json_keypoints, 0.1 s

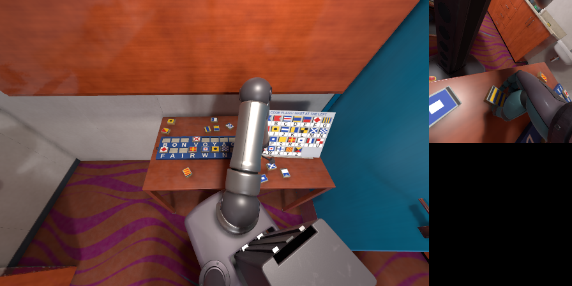R 243 -211 22, 0 0 -100, -20 98 0, 23, tips 15 21 124, 15 73 125, 6 44 71, -10 40 63, -21 39 57. Base. Camera 6 116 831, 52 -29 -81, -48 -88 0
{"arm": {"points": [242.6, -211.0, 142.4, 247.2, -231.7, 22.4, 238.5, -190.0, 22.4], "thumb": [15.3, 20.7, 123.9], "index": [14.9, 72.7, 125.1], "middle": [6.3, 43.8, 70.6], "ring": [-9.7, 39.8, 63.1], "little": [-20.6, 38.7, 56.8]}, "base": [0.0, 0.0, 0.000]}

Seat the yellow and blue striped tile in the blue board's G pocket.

{"arm": {"points": [242.5, -210.9, 142.5, 245.6, -224.5, 22.5, 239.9, -197.1, 22.5], "thumb": [15.3, 33.6, 122.1], "index": [16.2, 59.9, 123.2], "middle": [6.3, 43.8, 68.4], "ring": [-9.7, 39.8, 60.8], "little": [-20.3, 39.3, 54.6]}}
